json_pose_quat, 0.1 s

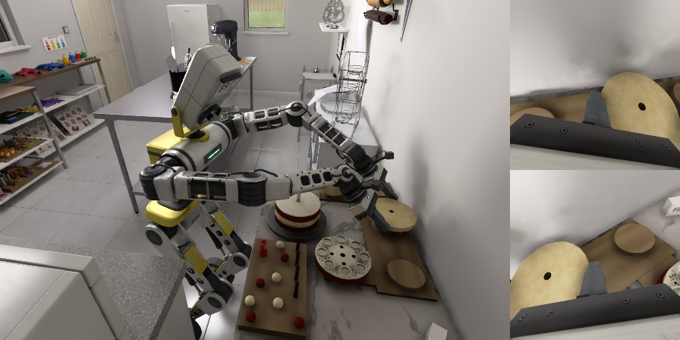R 711 4 75, 77 -11 -63, -13 -99 1, 0. L 733 171 76, 77 -9 -63, -12 -99 -1, 0. Base. Camera 602 -732 676, -35 77 -53, 91 41 0
{"right": {"position": [0.711, 0.004, 0.075], "rotation": [0.033, 0.901, -0.059, 0.427], "gripper": 0.000}, "left": {"position": [0.733, 0.171, 0.076], "rotation": [0.023, 0.902, -0.055, 0.428], "gripper": 0.000}, "base": [0.000, 0.000, 0.000]}

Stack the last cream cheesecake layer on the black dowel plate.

{"right": {"position": [0.711, 0.005, 0.082], "rotation": [0.031, 0.901, -0.058, 0.429]}, "left": {"position": [0.733, 0.169, 0.083], "rotation": [0.026, 0.901, -0.056, 0.430], "gripper": 0.001}}
